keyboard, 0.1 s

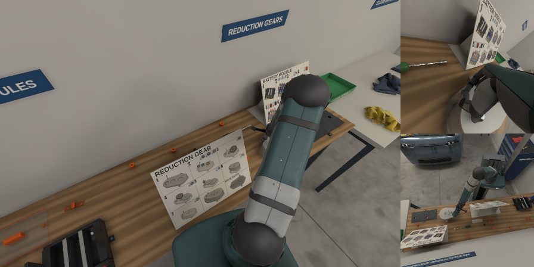R 353 776 625, -7 99 7, 53 -2 85, 0, tips 18 36 106, 20 50 106, 6 45 63. Base. Head -17 50. Camera 853, 0 76 64, 100 0 0

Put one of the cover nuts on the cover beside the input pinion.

> a1 s1 thumb 0 1 1 index 0 -2 0
